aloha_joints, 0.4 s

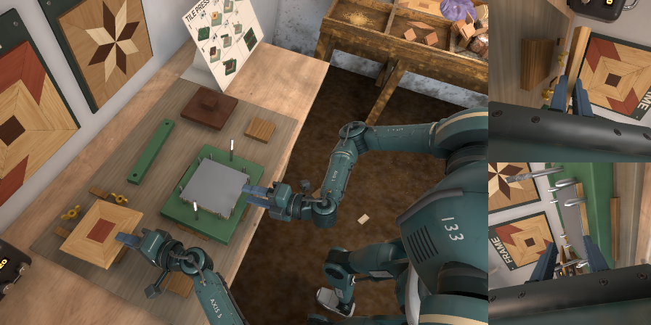R joints 49 17 -83 110 -21 -91 -8, 502 -1 89, 95 0 -31, -31 -1 -95, 42. L joints 59 37 -72 76 -9 -39 -6, 726 252 97, 97 5 -25, 25 1 97, 10. Torso joints 429. Base. Camera 381 409 848, 19 -54 -82, -91 -41 6
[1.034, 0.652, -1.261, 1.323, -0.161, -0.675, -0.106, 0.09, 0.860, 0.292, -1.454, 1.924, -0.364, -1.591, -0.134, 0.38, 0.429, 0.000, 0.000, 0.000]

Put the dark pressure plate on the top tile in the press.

[1.129, 0.691, -1.289, 1.589, -0.017, -0.912, -0.197, 0.00, 1.057, 0.495, -1.414, 2.046, -0.077, -1.500, -0.444, 0.49, 0.428, 0.000, 0.000, 0.000]
